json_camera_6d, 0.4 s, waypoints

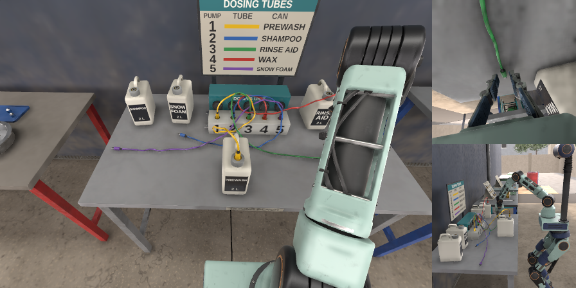R 553 33 813, 56 49 67, -13 -75 65, 30. Base. Camera 1450, 0 -66 -75
{"arm": {"position": [0.553, 0.033, 0.813], "rotation": [-0.821, 0.447, 0.354, -0.126, -0.748, 0.652], "gripper": 0.030}, "base": [0.000, 0.000, 0.000]}

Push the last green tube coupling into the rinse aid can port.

{"arm": {"position": [0.556, 0.041, 0.823], "rotation": [-0.819, 0.450, 0.357, -0.129, -0.750, 0.649], "gripper": 0.030}, "base": [0.000, 0.000, 0.000]}
